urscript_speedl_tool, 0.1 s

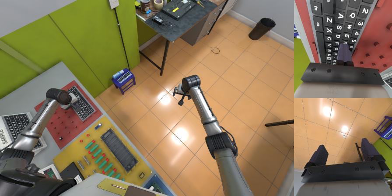R 239 714 300, 0 100 0, -97 0 26, 94. L -492 747 238, 0 100 0, -72 0 -70, 0. Camera 772, 0 93 36, 100 0 0

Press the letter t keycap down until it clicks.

speedl(in_tool([0.000, 0.002, 0.000, 0.00, 0.00, 0.00]), a=5) # right
rq_move(0) # right
speedl(in_tool([0.061, 0.096, -0.038, 0.00, 0.00, 0.00]), a=5) # left
rq_move(184) # left
